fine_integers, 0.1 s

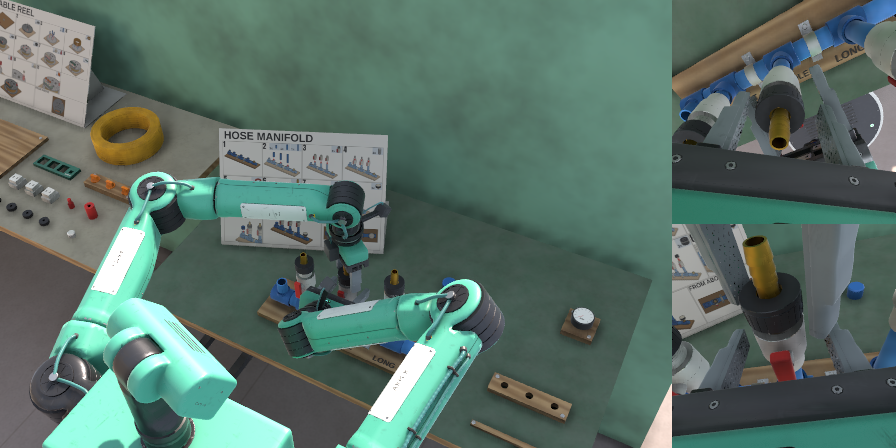R 610 9 161, 94 1 -35, 1 -100 1, 68. L 610 8 206, -1 0 -100, -61 -80 0, 62. Base. Camera -299 -540 1443, 59 37 -71, 49 -87 -5
60975,853,16122,-25751,-235,-17955,6822,61035,777,20574,-29752,10040,122,6211,0,0,0

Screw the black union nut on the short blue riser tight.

58921,865,16911,-25752,-245,-17956,6822,61042,714,21464,-30785,5787,13,6611,1,13,1
